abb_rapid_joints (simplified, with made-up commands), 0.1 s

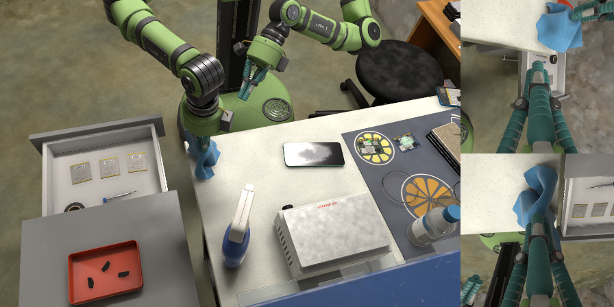R joints 96 42 -92 72 93 -92 1, 571 -281 338, 2 0 -100, 48 -88 1, 6. L joints 54 9 -69 119 22 -79 135, 453 -152 345, 59 -58 -57, 40 -40 82, 2. Torso joints 561. Camera 1010 -369 1051, -48 17 -86, 25 97 5
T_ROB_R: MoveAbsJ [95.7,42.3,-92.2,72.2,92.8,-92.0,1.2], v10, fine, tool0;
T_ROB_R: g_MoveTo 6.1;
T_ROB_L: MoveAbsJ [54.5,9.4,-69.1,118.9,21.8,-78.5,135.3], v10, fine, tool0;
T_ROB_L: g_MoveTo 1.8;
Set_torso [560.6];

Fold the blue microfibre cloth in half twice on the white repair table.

T_ROB_R: MoveAbsJ [94.1,45.4,-92.4,74.4,91.9,-90.4,0.2], v150, fine, tool0;
T_ROB_R: g_MoveTo 7.1;
T_ROB_L: g_MoveTo 0.0;
